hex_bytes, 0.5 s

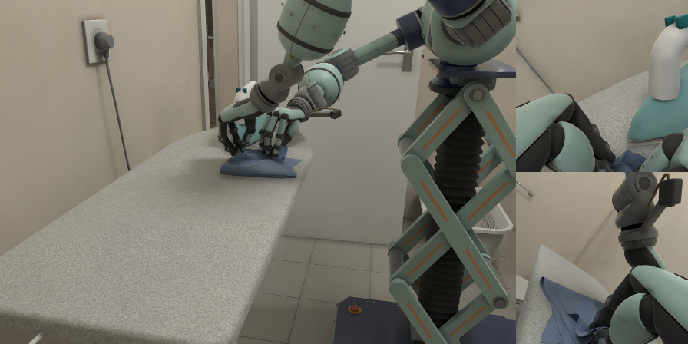R 38 313 1017, -35 80 -49, -45 -60 -66, 0, tips 14 39 125, 21 50 125, 3 48 126, -13 47 122. L -48 299 1017, -5 97 24, 96 11 -26, 0, tips 13 -37 125, 21 -47 125, 4 -50 125, -12 -47 122. Camera 1214, 0 34 94, 100 0 0

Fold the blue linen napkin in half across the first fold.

8137F180D800800800FFF8008008008008008008008008008008008007FE8057FE800800800FFF800800800800800800800800800800800800
